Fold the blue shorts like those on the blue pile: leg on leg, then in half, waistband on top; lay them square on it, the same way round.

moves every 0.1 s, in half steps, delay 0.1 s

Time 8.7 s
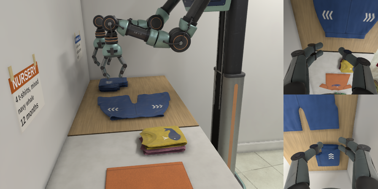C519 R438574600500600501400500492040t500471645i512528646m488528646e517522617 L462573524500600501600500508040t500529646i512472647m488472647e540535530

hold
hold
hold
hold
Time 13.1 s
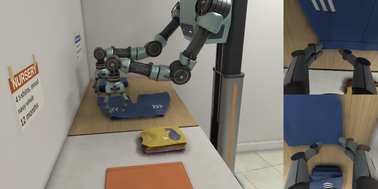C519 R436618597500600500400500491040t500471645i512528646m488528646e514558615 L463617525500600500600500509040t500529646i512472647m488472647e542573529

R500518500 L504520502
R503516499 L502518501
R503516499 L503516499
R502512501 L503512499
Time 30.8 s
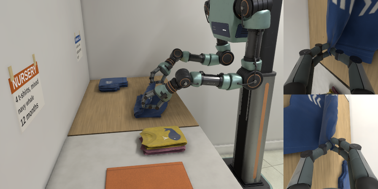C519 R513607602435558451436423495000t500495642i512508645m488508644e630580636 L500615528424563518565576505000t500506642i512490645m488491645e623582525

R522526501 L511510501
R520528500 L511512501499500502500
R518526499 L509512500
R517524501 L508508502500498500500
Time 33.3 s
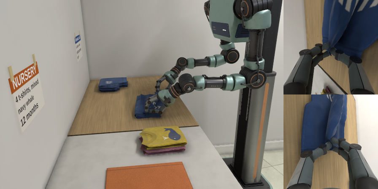C519 R521621603434557450437423495000t500495642i512508645m488508644e638577637 L503621528423562517564577505000t500506642i512490645m488491645e627582526

R503492504500500515500 L502492496500500515500
R502492505499500517500 L502490496498500519500
R500490504498500519500 L502492496498500519500
R498490504499500522500 L500490496500500520500
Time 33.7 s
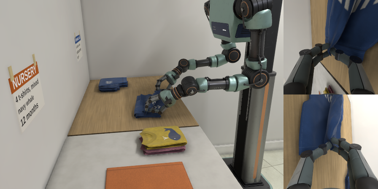C519 R521619603429549450445416496000t500495642i512509645m488508644e640576638 L503619528417553516554584504000t500506641i512490645m488491645e630582526

R500492504499500522500 L500490496499500522500
R500492504498500519500 L500492496498500519500
R500490504499500517500 L500492496497500516500
R500494504499500513500 L500494496499498513500
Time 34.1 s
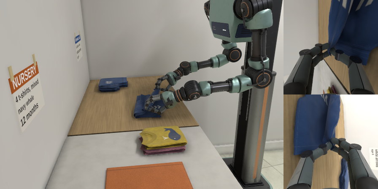C519 R520617604422538450458409497000t500495642i512509646m488508644e642576639 L502617527410541516542591503000t500506641i512490645m488491645e633581525

R501496503499500506500 L500496496500498509500t500482490i500519491
R501496503500500504500t500512493i500487493m500489495 L501496498500500504500t500488494i500514494m500513494
R502494501t500499500i500498498m500500499 L501496498t500501501i500502499m500501499
R502494501t500488504i500507501m500508502 L501494498t500511504i500494501m500493501
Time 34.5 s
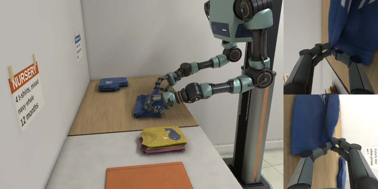C519 R520617604420534450463407497000t500495642i512509646m488508644e643575640 L502617526408537515537593503000t500506642i512490646m488491646e634581524

R502494501t500487504i500507501m500508502 L500494500t500512504i500493501m500492501
R502494501t500484503i500511501m500512502 L500494500t500514503i500490501m500489501
Rt500493501i500506501m500506501 Lt500507501i500495500m500495500
R503496499t500494500i500506500m500506500 L502496501t500505500i500495500m500495500
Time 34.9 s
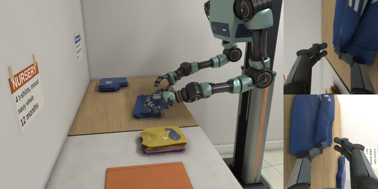C519 R520616604420533450463407497020t500480646i512517646m488517646e643575640 L502616526408536515537593503021t500520646i512482647m488482647e634581524

R503494499i500504500m500504500 L502496501t500503500i500496500m500496500
Rt500496500i500505500m500505500 L502496501t500504500i500495500m500495500
R500496500t500497500i500504500 L502496501m500496500
R500496500t500496500i500505500m500504500 L502494501t500504500i500496500m500496500
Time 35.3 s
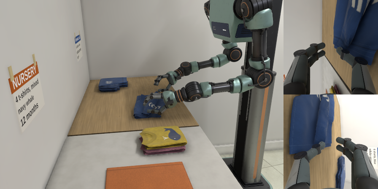C519 R520615604420534450463407497029t500476646i512523647m488523647e643575640 L502615526408536515537593503030t500524646i512477646m488477647e634581524

R500494500t500496500m500503500 Lt500504500i500496500m500496500
Rt500495500i500505500m500505500 L502496501t500505500i500495500m500495500
R502496501 L503494499
R504496502501500498500 L504494500
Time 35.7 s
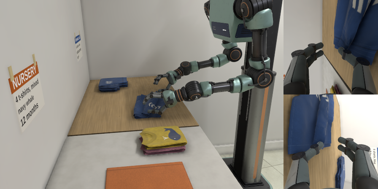C519 R520615604420534450463407497039t500471646i512527647m488527647e643575640 L502615526408537515537593503039t500529646i512472647m488472647e634581524

R506494501 L506494501501500498500
R510492502500500496500 L511494501500500496500
R514492504499498493500 L516492499501500494500
R517490506500498491500 L521490499502502492500
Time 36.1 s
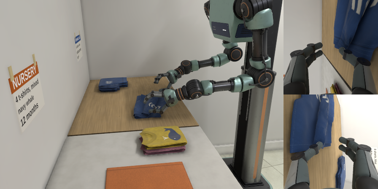C519 R521614605421536450460408497042t500470646i512529647m488529647e644575640 L504614526409539515540592503042t500530646i512471647m488471647e635581525

R520488505500500491500 L522490499502502490500
R522488506500500491500 L524488500502502490500
R523488506501498489500 L526486501502502490500
R523486506501498489500 L527486499501502489500
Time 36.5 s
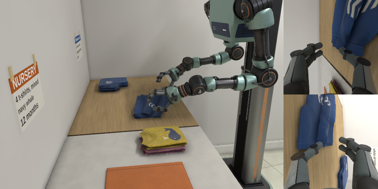C519 R526611606425541449454411497042t500470646i512529647m488529647e647573643 L509612526412545517546589504042t500530646i512471647m488471647e638580524

R523486506501498489500 L527488499501502489500
R522486506500498491500 L524488500502500490500
R520488505500498491500 L522490499502500490500
R518490504500498491500 L521490499502502492500
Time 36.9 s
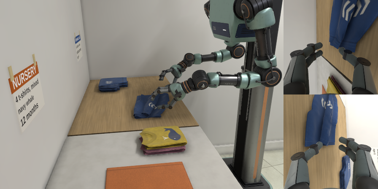C519 R530609607429547448447415496042t500470646i512529647m488529647e650571646 L514609526416551518553585505042t500530646i512471647m488471647e642579522

R514490504499500493500 L518492499501502494500
R510494502500500496500 L513494501501500494500
R506496501 L508496502
R504498502501500498500
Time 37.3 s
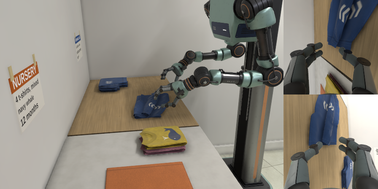C519 R533608608431550448444418495042t500470646i512529647m488529647e651570649 L517608526419555519557582505042t500530646i512471647m488471647e644579521

R502498501
hold
L501498498
hold
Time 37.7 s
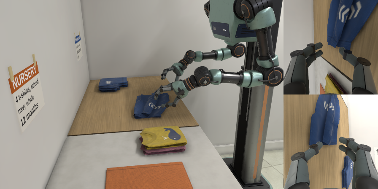C519 R533608608432551448443418495042t500470646i512529647m488529647e652570649 L518608526419555519557582505042t500530646i512471647m488471647e644579522

Rt500499500i500501500m500501500 L500498500t500501500i500499500m500499500
R499498497499500497500 L499498502501502498500
R495498496498498495500t500497500i500502500m500503500 L498498504501502494500t500502500i500498500m500498500
R492498494500498491500t500498500i500502500m500502500 L494498504502500490500i500498500m500498500
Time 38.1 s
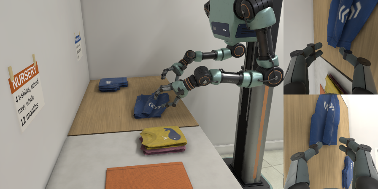C519 R533607608432551447442419495043t500469646i512530647m488530647e651570649 L518608526420556520558581505044t500531646i512470647m488470647e644579521

R488498492500500485500t500497500i500503500m500503500 L490498507502500486500t500503500i500497500m500497500
R483496490500500480500 L489498510502500481500
R482498487499498478500t500497500i500503500m500503500 L486496511504502478500t500503500i500497500m500497500
R480498486499498473500 L483496512506502474500
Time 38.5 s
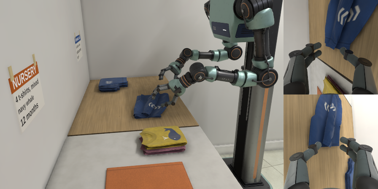C519 R531607606438558447434425495048t500467646i512532647m488532647e646573647 L516608528425563521566575506048t500533646i512468647m488468647e638580523

R477498483500498471500t500497500i500503500m500503500 L482498514506502472500t500503500i500497500m500497500
R475498482501498470500 L482498516505502469500
R474498481500500467500t500497500i500503500m500503500 L482498516506502468500t500503500i500497500m500497500
R472496480500500467500 L482498516506502468500
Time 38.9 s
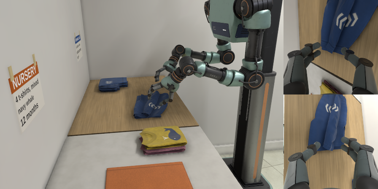C519 R526608602452569446420440494054t500464646i512535647m488535647e632579641 L512608531440576525580560507054t500536646i512465646m488465647e624582525

R472496480500498467500t500497500i500503500m500503500 L481496518504502467500t500503500i500497500m500497500
R474496481501498465500t500498500 L479496517505502465500
R475498482500498467500t500497500i500503500m500503500 L482498516506500468500t500503500i500497500m500497500
R474498481500498467500t500498500 L482498516506500468500
